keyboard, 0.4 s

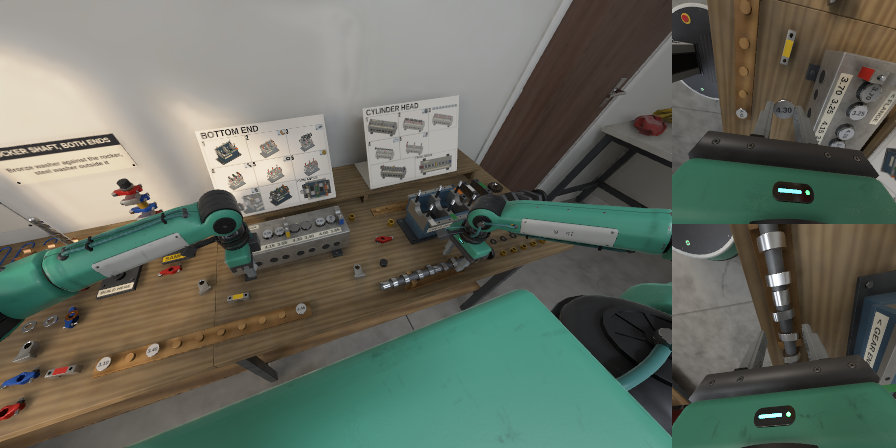R 367 600 374, 0 100 0, -31 0 95, 52. L -227 528 307, 0 100 0, -30 0 95, 29. Base. Camera 1478, 0 76 65, 100 0 0

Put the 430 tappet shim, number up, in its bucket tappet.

L> d57 r21 w73 x8
